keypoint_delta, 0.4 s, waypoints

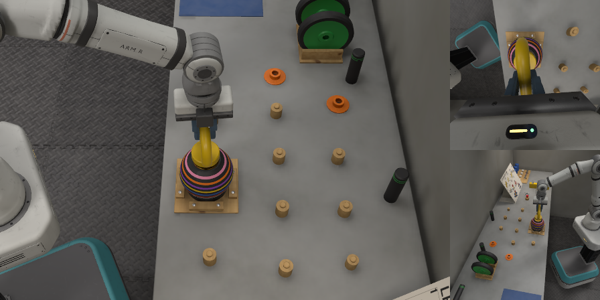R -37 960 690, 0 100 0, 100 0 9, 21. Camera 2041, 0 83 56, 100 0 0

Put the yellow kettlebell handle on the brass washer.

R498498500461500498541501503
